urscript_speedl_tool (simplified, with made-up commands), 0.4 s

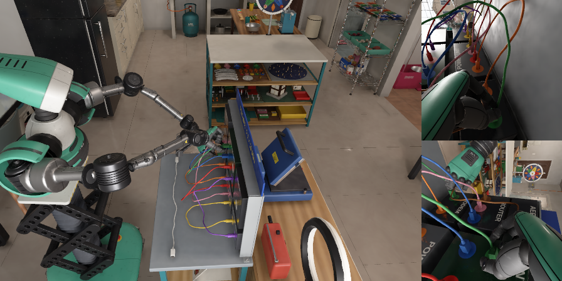R 65 800 958, 75 66 5, -7 0 100, 16, tips 15 26 125, 15 68 125, 7 44 74, -10 40 66, -21 39 59. L 35 995 1127, 76 65 4, -6 0 100, 0, tips 16 -40 125, 16 -54 126, 6 -44 68, -10 -40 60, -21 -40 55. Base. Camera 1840, 1 62 78, 100 -2 0

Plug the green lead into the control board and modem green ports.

right: speedl(in_tool([0.000, 0.000, 0.000, 0.00, 0.00, 0.00]), a=5)
right: rq_move(213)
right: set_thumb([0.000, 0.000, 0.000])
right: set_index([0.000, 0.000, 0.000])
right: set_middle([0.000, 0.000, 0.000])
right: set_ring([0.000, 0.000, 0.000])
right: set_little([0.000, 0.000, 0.000])
left: speedl(in_tool([-0.004, 0.003, 0.003, 0.00, 0.00, 0.00]), a=5)
left: rq_move(255)
left: set_thumb([0.000, 0.000, 0.000])
left: set_index([0.000, 0.000, 0.000])
left: set_middle([0.000, -0.003, -0.008])
left: set_ring([0.000, -0.001, -0.003])
left: set_little([-0.003, -0.002, -0.009])
set_base([0.000, 0.000, 0.000])
